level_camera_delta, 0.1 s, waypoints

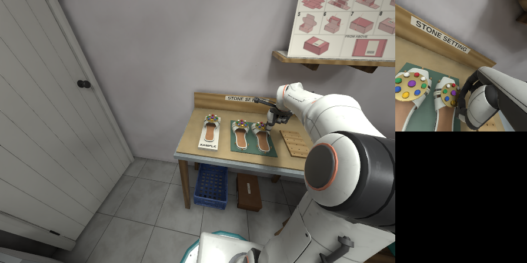R 404 468 596, 0 100 2, 54 -2 84, 0, tips 24 58 152, 28 73 154, 9 64 89, -15 61 79, -31 59 72. Base. Camera 1365, 0 64 77, 100 0 0

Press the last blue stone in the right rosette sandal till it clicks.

R499493500498500500500t502512496i501491497m500500501r501501500l501500500 B500500500
